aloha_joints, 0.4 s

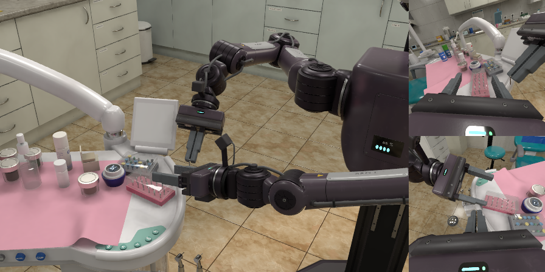R joints 92 145 -77 140 -49 21 80, 330 -430 74, 75 18 -63, 29 -95 7, 2. L joints 95 -19 -112 67 9 4 84, 413 -436 74, 2 -98 -19, -95 4 -31, 69. Torso joints 552. Camera 1020 26 611, -74 -45 -50, -52 85 0
[1.659, -0.328, -1.947, 1.176, 0.163, 0.067, 1.469, 0.63, 1.612, 2.530, -1.342, 2.450, -0.856, 0.368, 1.402, 0.02, 0.552]

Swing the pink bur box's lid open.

[1.579, -0.331, -1.945, 1.150, 0.160, 0.065, 1.397, 0.60, 1.613, 2.529, -1.342, 2.450, -0.858, 0.368, 1.402, 0.03, 0.552]
